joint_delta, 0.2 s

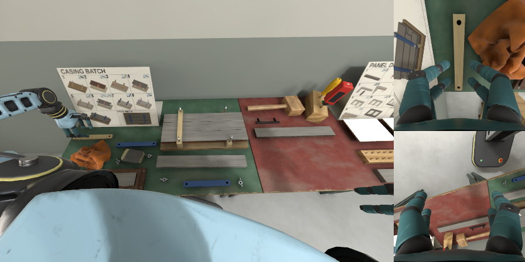R joints 81 121 -62 139 109 -99 -69, 244 -401 291, 0 0 -100, 0 100 0, 112, tips 19 -66 131, 19 66 131, -19 66 131, -19 -66 131. L joints 43 99 -76 78 106 -59 -7, 294 646 69, 0 0 -100, -95 -30 0, 33, tips 19 25 131, 19 -24 131, -19 -25 131, -19 25 131. Torso joints 733. Base. Head 16 58. Camera 117 19 619, 51 15 -85, 27 -96 0

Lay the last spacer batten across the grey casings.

Ri500500500r500500500 L480458473461512546493501i500500500m500500500r500500500 B500500500
